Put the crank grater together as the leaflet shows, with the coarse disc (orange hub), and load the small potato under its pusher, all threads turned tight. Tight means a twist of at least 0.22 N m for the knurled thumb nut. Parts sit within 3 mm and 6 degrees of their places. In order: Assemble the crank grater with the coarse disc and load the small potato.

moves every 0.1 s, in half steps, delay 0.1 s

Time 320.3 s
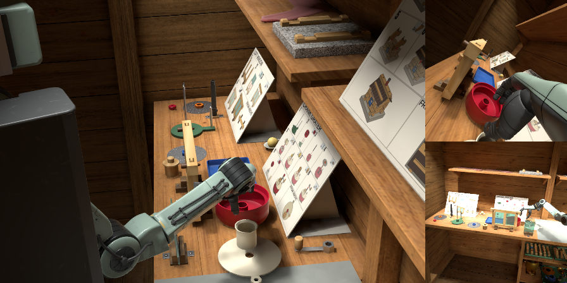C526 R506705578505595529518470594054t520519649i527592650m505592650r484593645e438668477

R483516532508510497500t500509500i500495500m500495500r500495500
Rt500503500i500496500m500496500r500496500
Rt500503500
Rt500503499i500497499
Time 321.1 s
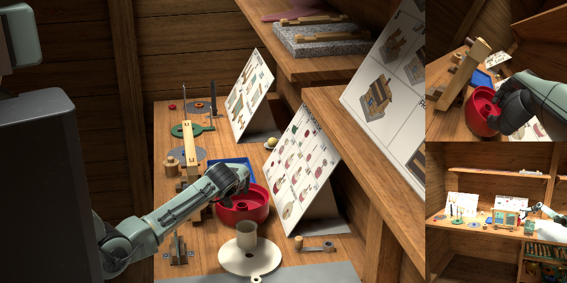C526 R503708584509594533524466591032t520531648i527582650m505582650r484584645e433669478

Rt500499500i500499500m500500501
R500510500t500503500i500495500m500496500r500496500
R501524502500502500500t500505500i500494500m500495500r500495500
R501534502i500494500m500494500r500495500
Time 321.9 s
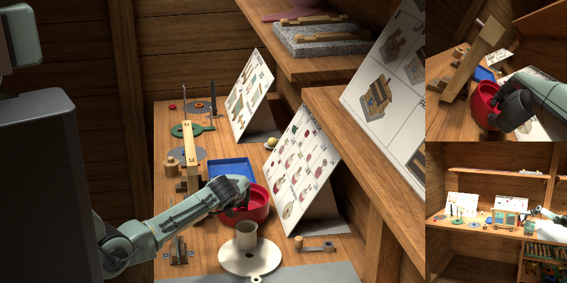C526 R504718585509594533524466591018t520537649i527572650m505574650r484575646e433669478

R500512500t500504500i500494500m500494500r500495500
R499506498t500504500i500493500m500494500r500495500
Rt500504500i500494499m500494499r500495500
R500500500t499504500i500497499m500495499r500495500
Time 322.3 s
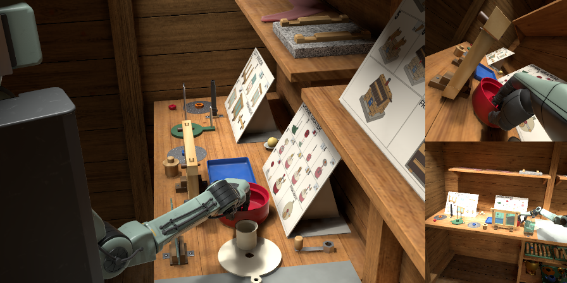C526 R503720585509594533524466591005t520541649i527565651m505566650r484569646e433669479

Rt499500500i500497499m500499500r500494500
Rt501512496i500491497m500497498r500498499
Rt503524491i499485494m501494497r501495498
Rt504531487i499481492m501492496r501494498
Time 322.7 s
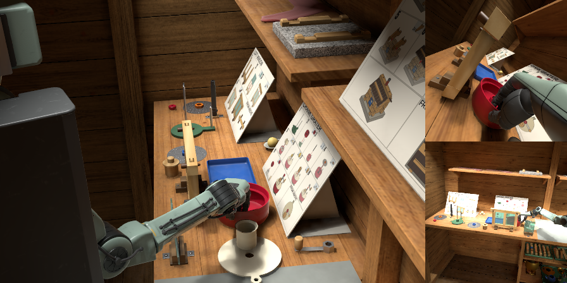C526 R503720585509594533524466591001t520543649i528563650m505563649r484566646e433669479

Rr501496498
R500494500t502531487i496480491m500492496r500496498
R497486500r500494497
R498470501
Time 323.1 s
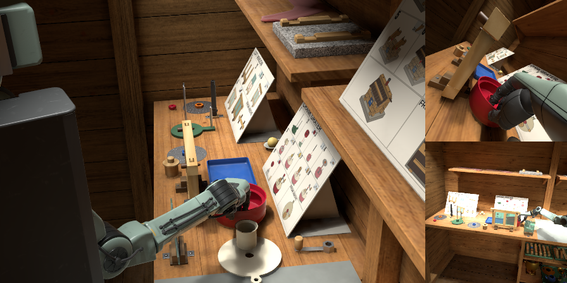C526 R503719585509594533524466591001t519543648i532563651m505563650r483567646e433670478

R500456500t505530487
R502454499
R500462500
R500476500i495478490
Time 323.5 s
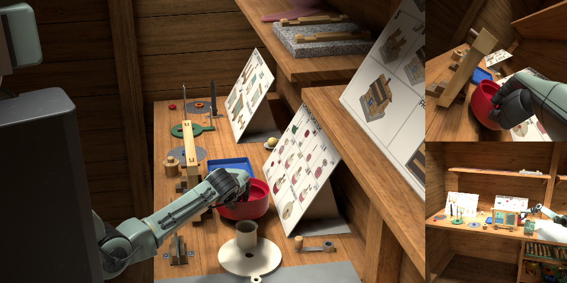C526 R503711584509594533525466591000t520544648i531563651m505563650r483566646e433670478

R500488500
hold
hold
R501468502502498499500
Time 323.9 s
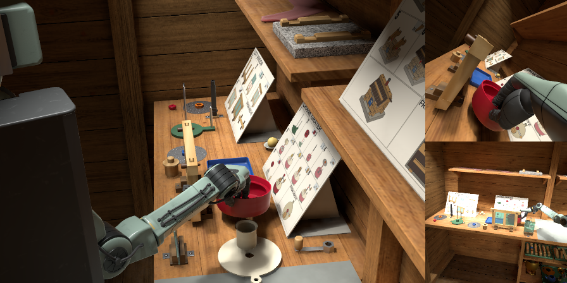C526 R503709585509594533525466591000t520545648i526564651m505562649r484565646e433669478

R502432506504498499500
R501400509506496498500
R497382510505496496500
R493372510506496495500
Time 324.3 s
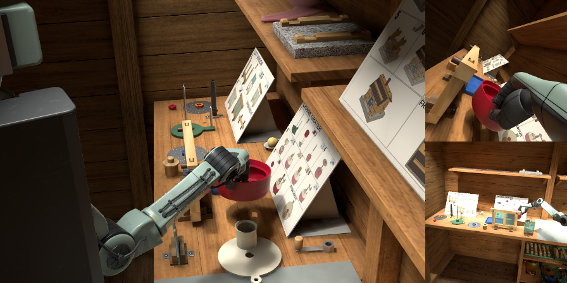C526 R504689586510593536522463590000t520545648i526564651m505562649r484564645e435668481

R482372513509494496500
R464380511510492497500
R443390509510492497500
R417410505508492497500
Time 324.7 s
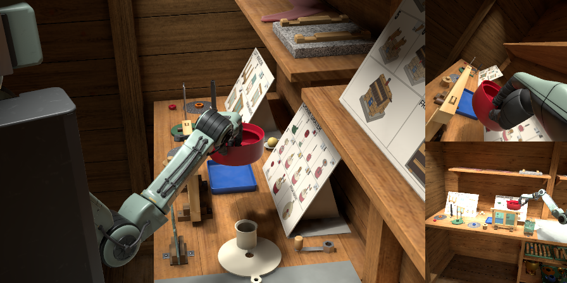C526 R498666589510590541517457589000t520545648i526564651m505562649r484564645e437666484

R395434502504490499500
R381456499504490502500
R373474495504490502500
R373486491504492502500
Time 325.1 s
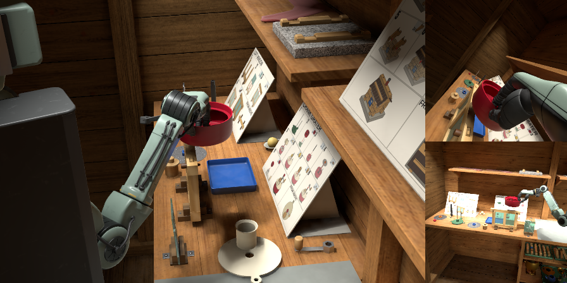C526 R471652589507589545510454588000t520545648i526564651m505562649r484564645e428669483

R371492489502492503500
R375496487
R383498485501494502500
R407500488
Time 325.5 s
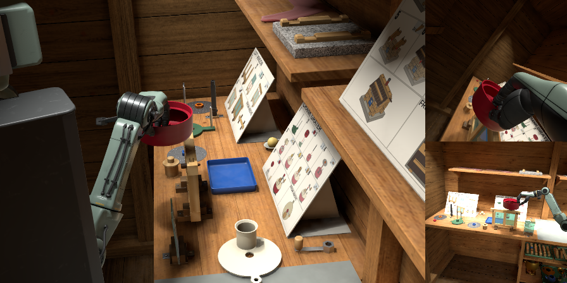C526 R447651587505588546508453588000t520545648i526564651m505562649r484564645e418673480

R440500492503496500500
R472500495
R492500499
Rt503528489
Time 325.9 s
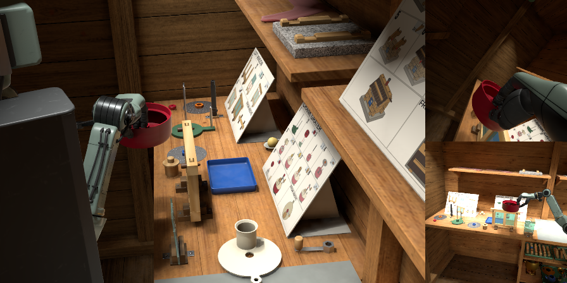C526 R435651586504588547506453588000t520545648i526564651m505562649r484564645e412675476

hold
hold
B504500500
B512500499
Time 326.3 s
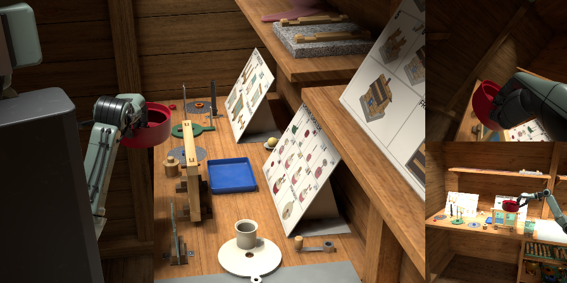C526 R435651586504588547506453588000t520545648i526564651m505562649r484564645e412675476

B521500497
B528500496
B535500495
B542500494
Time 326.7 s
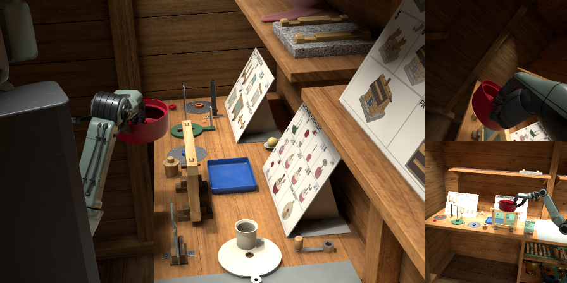C526 R431651597504588547507453588000t520545648i526564651m505562649r484564645e407675487

B548500494
B553500493
B556500492
B558499492
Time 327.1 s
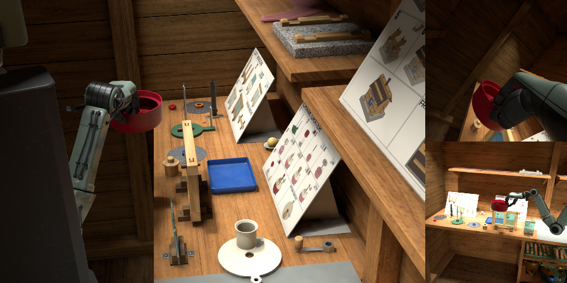C526 R425651614505588547508453588000t520545648i526564651m505562649r484564645e400675502

B561499492
B561500494
B560500494
B558499492
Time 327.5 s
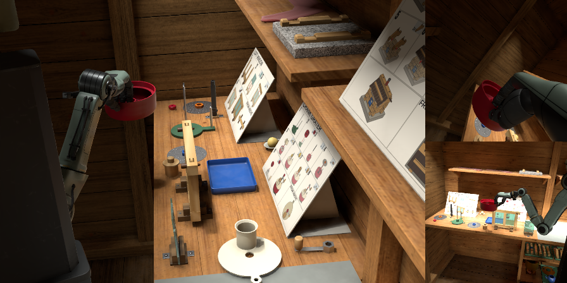C526 R417651641506588547510453588000t520545648i526564651m505562649r484564645e388675532

B555499492
B550500495
B545500496
B539500495
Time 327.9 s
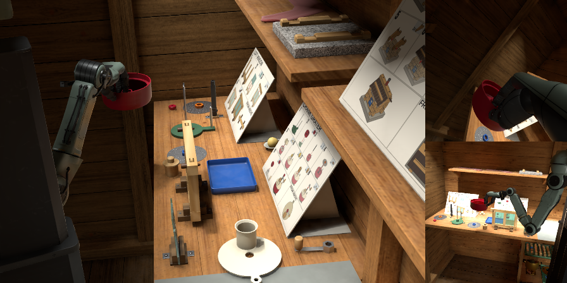C526 R411651660507588547512453587000t520545648i526564651m505562649r484564645e382675549

B532500496
B525500497
B517500497
B508500498
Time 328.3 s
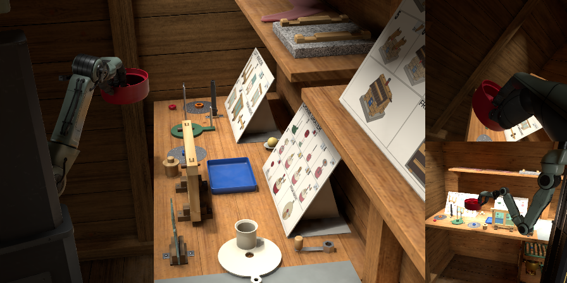C526 R408651672508588546513453587000t520545648i526564651m505562649r484564645e376675564

B504500498
B508500493
B516500485
B524499478
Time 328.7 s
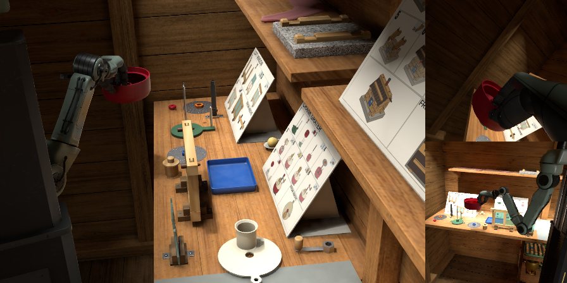C526 R411650673508588547515452587000t520545648i526564651m505562649r484564645e375675568

R499502508 B531499471
B538499465
R502498499 B545498459
B550498453
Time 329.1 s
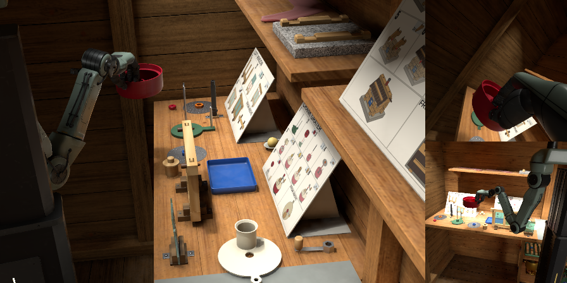C526 R422650684514588545525453585000t520545648i526564651m505562649r484564645e375675582

R501500502 B554497451
B557497447
B559497446
B560497445
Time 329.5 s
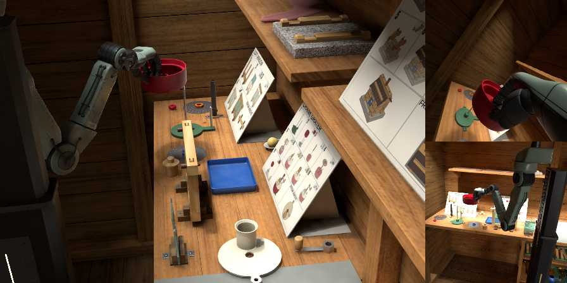C526 R438651696520588543536453580000t520545648i526564651m505562649r484564645e377675599

B561497444
B560497445
B558497447
B555497450
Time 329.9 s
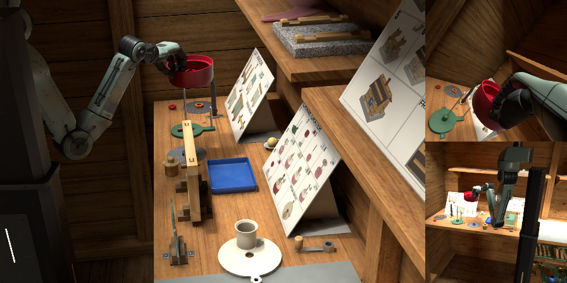C526 R460651707527588539550453573000t520545648i526564651m505562649r484564645e383675622

B550497454
B545498459
B539498466
Rt502527488m501492495 B533499471
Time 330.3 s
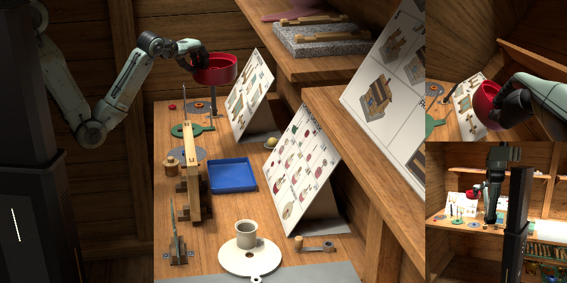C526 R479651714532588535559453565000t520545648i526564651m505562649r484564645e391675640

B525499478
B518499484
R496496498 B510499491
hold
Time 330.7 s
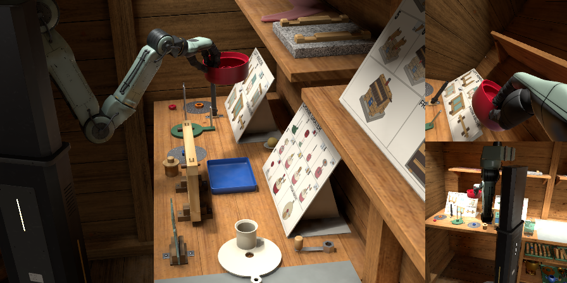C526 R488651717534588532564453561000t520544648i526563651m506562649r484564645e397675650

hold
hold
hold
hold
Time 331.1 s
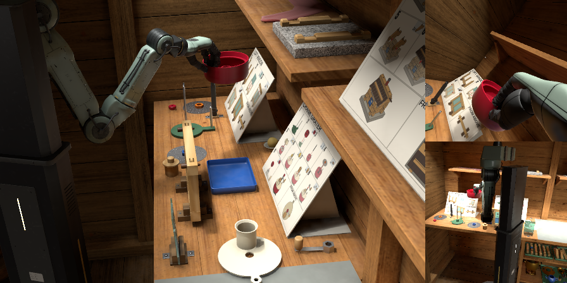C526 R487650716534588533563453561000t520544648i526563650m506562649r484564645e396675650

hold
hold
hold
R480504517500488500500 B500500500
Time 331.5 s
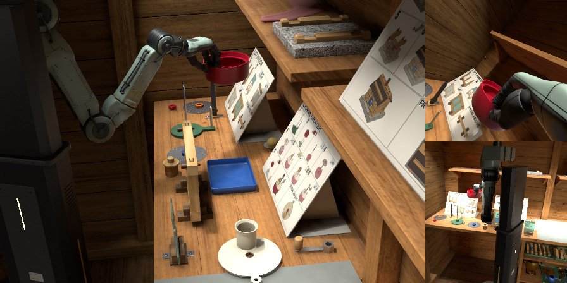C526 R487651716534588533564453561000t520544648i526563650m506562649r484564645e396675650

R458512538498472501500
R438514554497458502500
R422514566497446502500
R413512570494438502500
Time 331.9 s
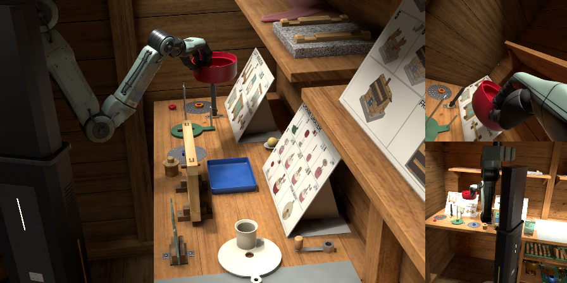C526 R474654728522590539543456579000t520544648i526563650m506562649r484564645e397675652

R415512566494438502500
R430526553497448502500
R452544537500462503500
R474552519501478502500
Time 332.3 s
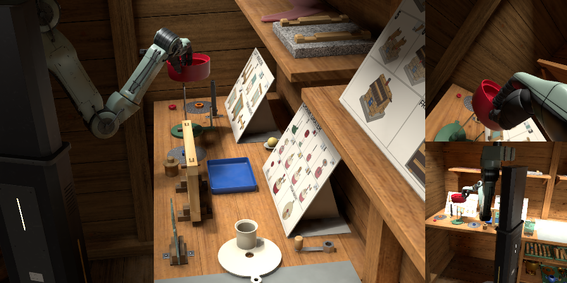C526 R458660740506591540510459591000t520544648i526563650m506562649r484564645e399674655

R491554504
R499568498
R500586497
R500604500
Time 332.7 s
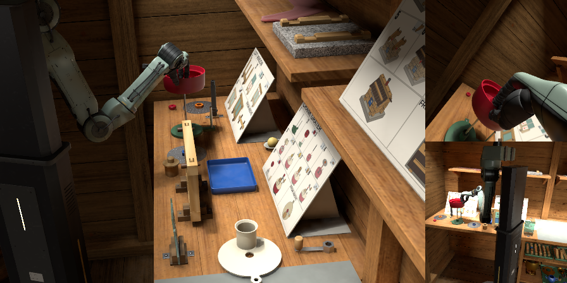C526 R457673741504591541507459591000t520544648i526563650m506562649r484564645e394675652

R500614500
R499612498
R499604498
R499578498
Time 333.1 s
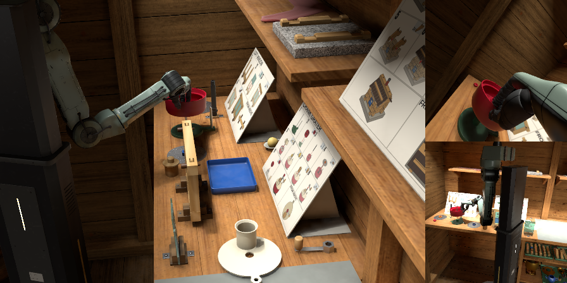C526 R457698741504591541507459591000t520544648i526563650m506562649r484564645e386678648

R499552498
R499524498
hold
hold
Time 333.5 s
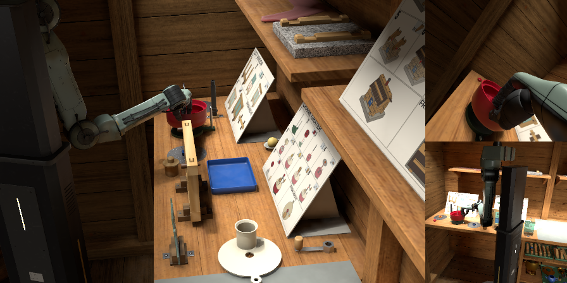C526 R457708740504591541507459591000t520544648i526563650m506562649r484564645e384678646

hold
R500498500
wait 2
R497502500
R493506500
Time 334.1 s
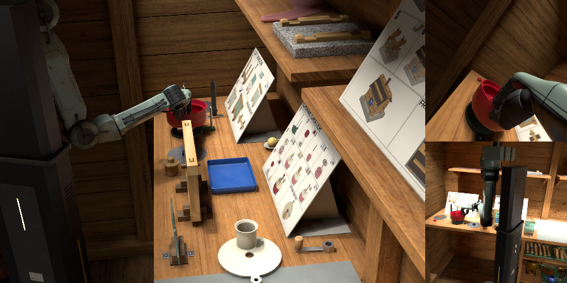C526 R457708740504591541507459591000t520544648i526563650m506562649r484564645e384678646

R493510500502502499500
R496514501
R497522500t502527489r501495498
R499528498
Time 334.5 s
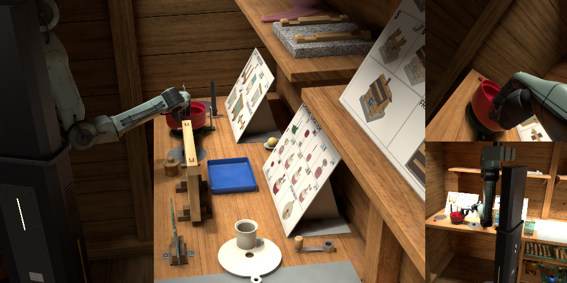C526 R456711741505591541508459591000t520544648i526563650m506562649r484564645e382679646

R502528499502500499500
R500522500
R499510498
hold
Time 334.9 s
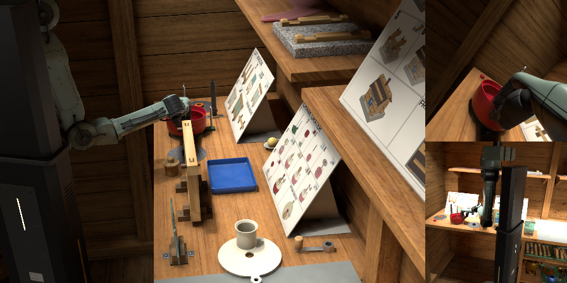C526 R456717741505591541508458591000t520544648i526563650m506563649r484564645e382679645

hold
R499500498500500500500t501520493i500484494m500493497r500496498
Rt500507498i500494498m500498499r500499499
Rt500500499i499500500m500501500r500501500
Rt500500499i499501500
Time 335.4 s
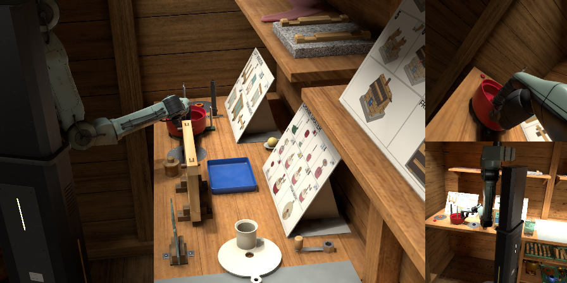C526 R456717741505591541508458591001t520543648i527564651m506562649r484565645e382679645

Rt500499500m500502500r500501500
Ri500500499r500501500
R502498499t500497500i500502499m500503500r500503500
Rt500494500i500508498m500508500r501506500
